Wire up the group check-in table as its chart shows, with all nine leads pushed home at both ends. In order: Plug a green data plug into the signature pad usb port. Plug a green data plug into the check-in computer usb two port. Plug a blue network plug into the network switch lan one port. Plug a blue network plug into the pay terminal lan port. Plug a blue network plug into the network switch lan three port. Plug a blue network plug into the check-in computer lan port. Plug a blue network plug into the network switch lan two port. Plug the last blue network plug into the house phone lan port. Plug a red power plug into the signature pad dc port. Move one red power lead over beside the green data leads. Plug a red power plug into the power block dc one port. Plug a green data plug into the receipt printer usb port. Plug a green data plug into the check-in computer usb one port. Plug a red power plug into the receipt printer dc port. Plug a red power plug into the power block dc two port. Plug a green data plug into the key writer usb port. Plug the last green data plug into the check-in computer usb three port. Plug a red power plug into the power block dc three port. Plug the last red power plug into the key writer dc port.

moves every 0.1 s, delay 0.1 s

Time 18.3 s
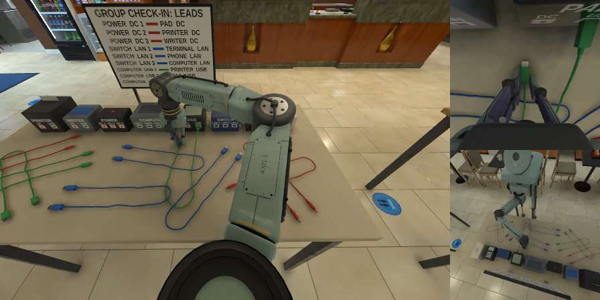C546 R451618376500600500600500497015e527556327 E500546

hold
hold
hold
R500485500501500500500
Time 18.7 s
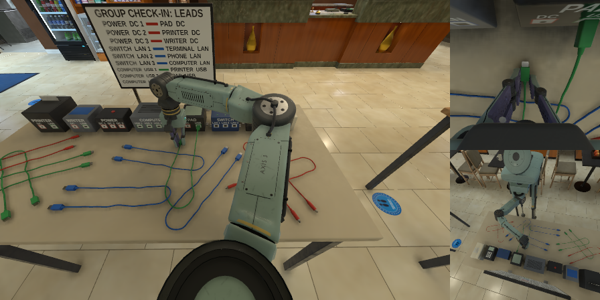C546 R451618376500600500600500497015e527556327 E500546

R497470500502500500500
R482466498502499500500e486482499
R464472496e470485504
R450484495500499500500e458493508
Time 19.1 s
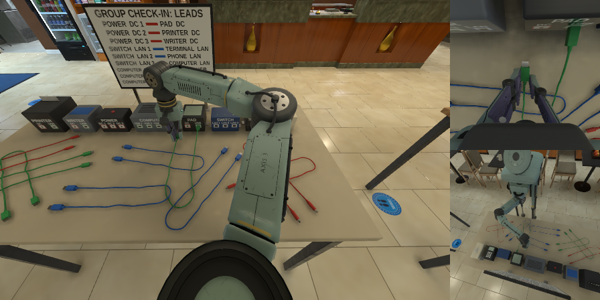C546 R445606375500600503600500497015e520550328 E500546

R443495494500498500500e451500509
R441502496e447504507
R442506501501499501500e446507505
R462513514501499501500e459512503
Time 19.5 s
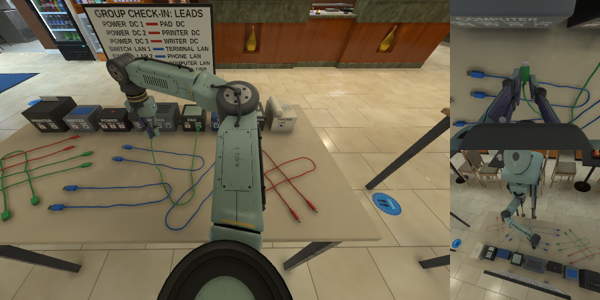C546 R421604374501600502600499500015e497551331 E500546

R480519526e468515503
R493517528
R499509523
R501503513
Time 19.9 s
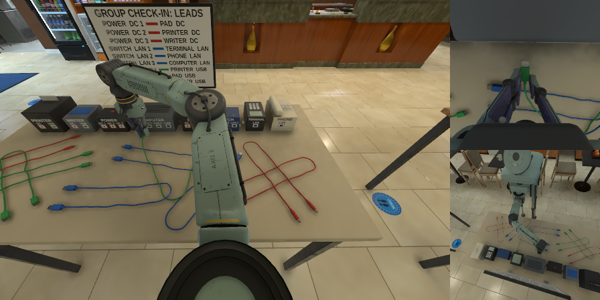C546 R412610382500600502600500500015e488556332 E500546

R501501505
hold
hold
hold
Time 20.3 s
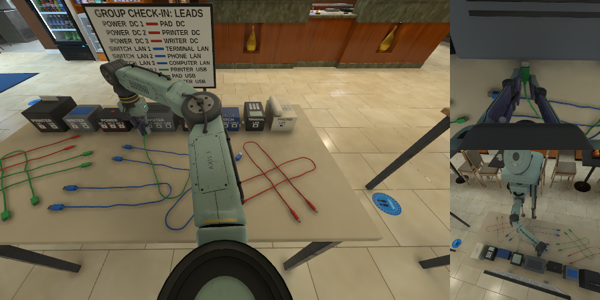C546 R413611386500600503600500500015e486557332 E500546

R500500502
R500500504500499500500
R500500505
R500500506
R500500505
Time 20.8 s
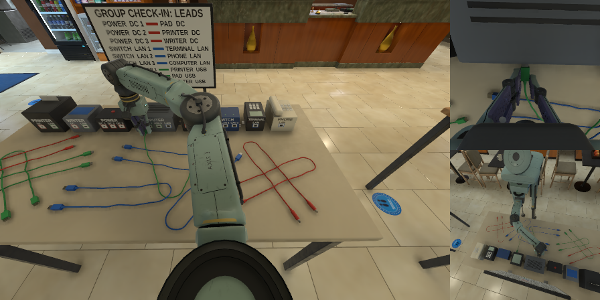C546 R413611387500600503600500501015e485557332 E500546

R500500505
R500500505
R500500506
R500500507
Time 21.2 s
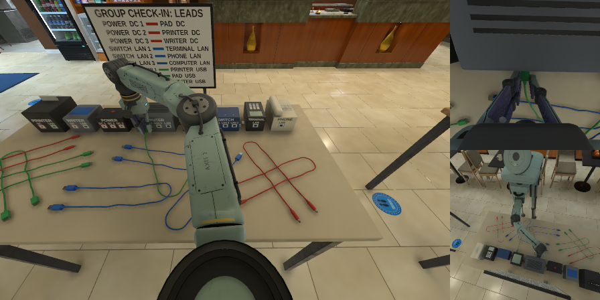C546 R413611389500600502600500501015e483558332 E500546

R500500508
R501500509
R501500510
R501500508
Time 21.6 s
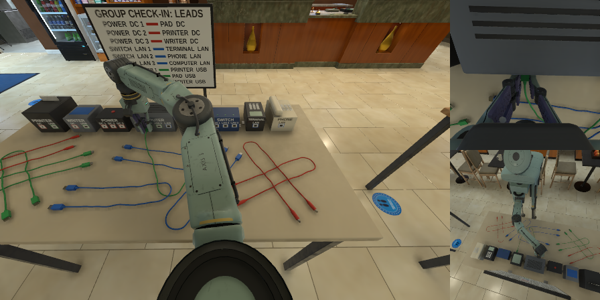C546 R412611391500600501600500501015e481559331 E500546

hold
R501500504
R501500501
hold
